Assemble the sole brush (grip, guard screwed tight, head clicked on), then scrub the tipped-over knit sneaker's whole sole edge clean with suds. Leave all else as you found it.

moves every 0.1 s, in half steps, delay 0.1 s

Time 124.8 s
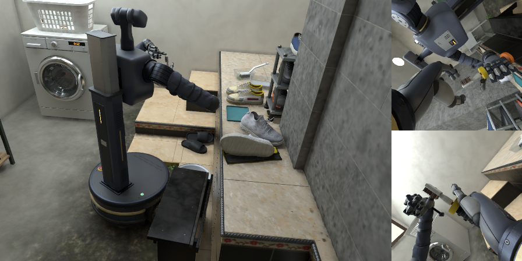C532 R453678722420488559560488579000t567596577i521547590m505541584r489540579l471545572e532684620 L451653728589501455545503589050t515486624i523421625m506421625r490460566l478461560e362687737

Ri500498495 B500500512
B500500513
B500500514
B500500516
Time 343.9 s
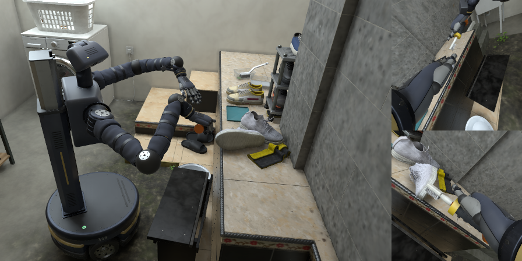C532 R522684534521598497598479501000t565596578i521542588m505538583r489538576l471541567e465671463 L494677606498598481437514577028t555396575i526359601m504346602r482355598l460377585e418658677

B500500496
hold
hold
B500500498
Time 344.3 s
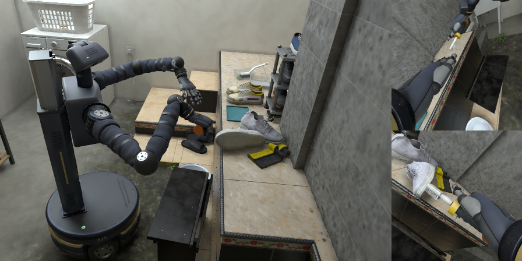C532 R522684532521598497598479500000t565596578i521542588m505538583r489538576l471541567e464671462 L494677605498598481438514577028t555396575i527359601m504346602r482355598l460377585e420658676

Li500501500 B500500496
Li500497496 B500500494
B500500492
B500500490
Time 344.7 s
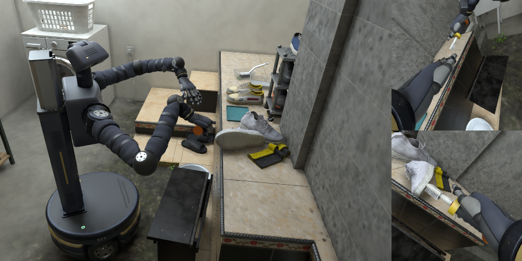C532 R522684531521598496598479499000t565596578i521542588m505538583r489538576l471541567e463671461 L495677603497598481439514578028t555396575i526361602m504346602r482355598l460377585e421658676

B500500488
Li500501500 B500500487
Li500497496 B500500486
B500500485
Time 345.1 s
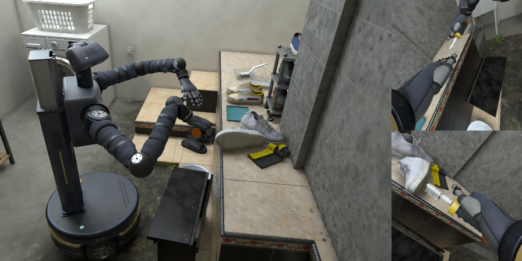C532 R520684525520598496598479495000t565596578i521542588m505538583r489538576l471541567e459671458 L496677599497598481442514580028t555396575i526360601m504346602r482355598l460377585e425658674

B500500484
B500500483
Li500501500 B500500483
Li501498497 B500500483
